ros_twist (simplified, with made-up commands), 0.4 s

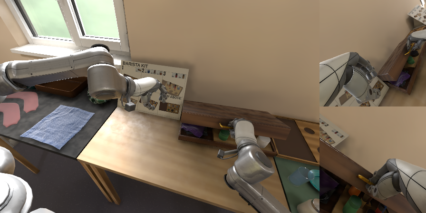R 621 -160 143, 64 2 -77, 77 1 64, 0, tips 19 51 132, 27 55 135, 7 48 131, -11 47 60. L 542 161 277, 30 -18 -94, -80 48 -35, 33, tips 15 -26 134, 26 -75 136, 7 -75 135, -11 -43 72. Base. Head 17 41. Camera 132 24 640, 72 22 -66, 29 -96 0

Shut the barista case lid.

right_twist: {linear: {x: -0.025, y: -0.002, z: -0.069}, angular: {x: 0.00, y: -0.10, z: 0.00}}
right_gripper: {position: 0.000}
right_thumb: {thumb_x: 0.000, thumb_y: 0.000, thumb_z: 0.000}
right_index: {index_x: 0.000, index_y: 0.000, index_z: 0.000}
right_middle: {middle_x: 0.000, middle_y: 0.000, middle_z: 0.000}
right_ring: {ring_x: 0.000, ring_y: 0.000, ring_z: 0.000}
left_twist: {linear: {x: 0.000, y: 0.000, z: 0.000}, angular: {x: 0.00, y: 0.00, z: 0.00}}
left_gripper: {position: 0.033}
left_thumb: {thumb_x: 0.000, thumb_y: 0.000, thumb_z: 0.000}
left_index: {index_x: 0.000, index_y: 0.000, index_z: 0.000}
left_middle: {middle_x: 0.000, middle_y: 0.000, middle_z: 0.000}
left_ring: {ring_x: 0.000, ring_y: 0.000, ring_z: 0.000}
cmd_vel: {linear: {x: 0.000, y: 0.000}, angular: {z: 0.000}}
head: {pan: 0.00, tilt: 0.00}
